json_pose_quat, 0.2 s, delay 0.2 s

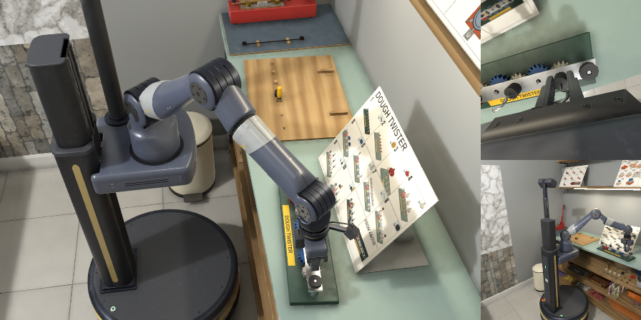R 435 -480 85, 7 -1 -100, -9 -100 0, 24. Base. Camera 192 -1176 1162, 7 70 -71, 99 -12 -2
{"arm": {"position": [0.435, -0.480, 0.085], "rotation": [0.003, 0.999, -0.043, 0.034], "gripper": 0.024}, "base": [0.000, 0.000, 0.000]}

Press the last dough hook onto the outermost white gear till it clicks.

{"arm": {"position": [0.435, -0.481, 0.083], "rotation": [0.003, 0.999, -0.043, 0.000], "gripper": 0.000}}
